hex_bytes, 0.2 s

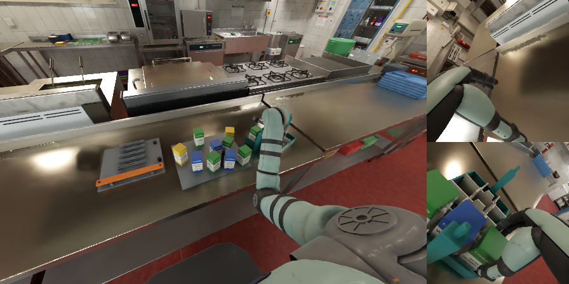R 300 467 480, 0 100 -2, 82 1 57, 57, tips 10 5 104, 18 74 105, 4 74 105. L -612 233 89, 0 100 0, 88 0 -47, 81, tips 13 10 103, 18 -89 104, 3 -90 105. Base. Head -22 41. Camera 568, 2 71 71, 100 -3 0

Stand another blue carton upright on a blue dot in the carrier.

8087E16D38007FF7F15CB8148198008007EC8008017F4801800800800800800800000800800800800800800800800800800800800800800
